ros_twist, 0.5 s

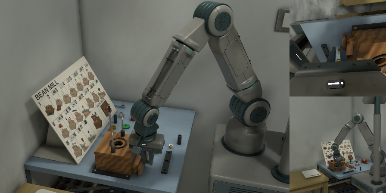R 386 213 53, 0 -21 -98, 100 0 0, 13. Camera 169 1090 767, 23 -86 -46, -97 -26 1

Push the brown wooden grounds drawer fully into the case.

twist: {linear: {x: 0.054, y: -0.001, z: -0.001}, angular: {x: 0.00, y: 0.00, z: 0.00}}
gripper: {position: 0.013}
